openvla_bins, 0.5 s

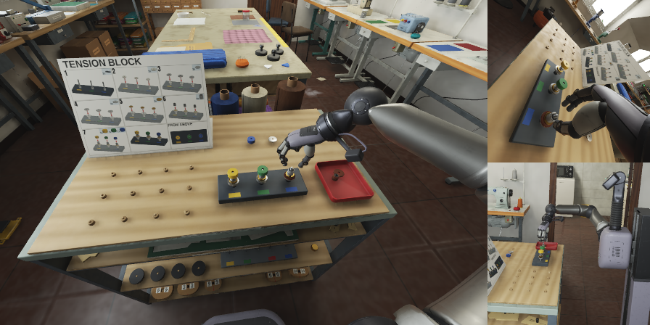R 130 0 499, -2 68 74, -96 -23 19, 27, tips 13 19 104, 20 59 105, 5 59 105, -8 34 56. Base. Head -7 47. Camera 471, 0 -68 -73

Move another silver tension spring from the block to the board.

129 139 140 128 128 128 85 128 128 128 128 128 128 128 128 128 128 128 128 128 128 128 128 128
